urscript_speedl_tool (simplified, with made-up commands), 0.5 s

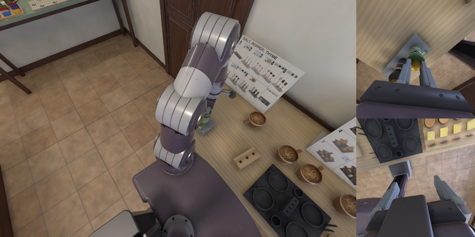R 435 518 -168, 1 100 -1, 57 -1 -82, 94. L 151 652 435, 1 100 1, -35 1 -94, 25. Base. Head 55 60. Camera 1692, 0 87 50, 100 0 0

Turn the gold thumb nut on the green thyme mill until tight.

right: speedl(in_tool([0.000, 0.000, 0.000, 0.00, 0.00, 0.00]), a=5)
right: rq_move(0)
left: speedl(in_tool([-0.002, 0.000, 0.000, -0.01, 0.02, 2.08]), a=5)
left: rq_move(223)
set_base([0.000, 0.000, 0.000])
set_head([0.00, 0.00])
